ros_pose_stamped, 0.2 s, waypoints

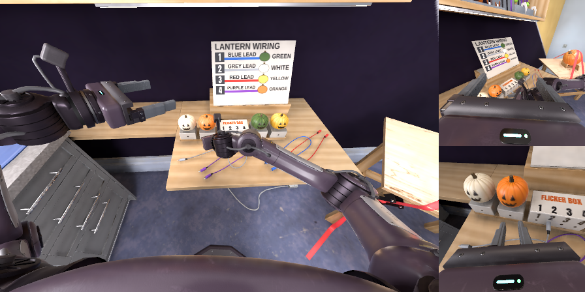R 584 57 92, 74 28 -61, 36 -93 0, 26. L 452 170 378, 71 -67 -19, -69 -72 -3, 110. Base. Camera 132 6 568, 65 2 -76, 4 -100 0
right_pose: {position: {x: 0.5844, y: 0.0568, z: 0.0922}, orientation: {x: -0.883, y: -0.163, z: -0.433, w: 0.079}}
right_gripper: {position: 0.0256}
left_pose: {position: {x: 0.4519, y: 0.1705, z: 0.3776}, orientation: {x: 0.713, y: -0.295, z: 0.595, w: 0.226}}
left_gripper: {position: 0.1100}
base: {forward: 0.0000, left: 0.0000, turn_left: 0.000}

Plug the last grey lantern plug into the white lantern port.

right_pose: {position: {x: 0.5825, y: 0.0582, z: 0.0914}, orientation: {x: -0.881, y: -0.175, z: -0.431, w: 0.084}}
right_gripper: {position: 0.0316}
left_pose: {position: {x: 0.4518, y: 0.1696, z: 0.3777}, orientation: {x: 0.713, y: -0.296, z: 0.595, w: 0.225}}
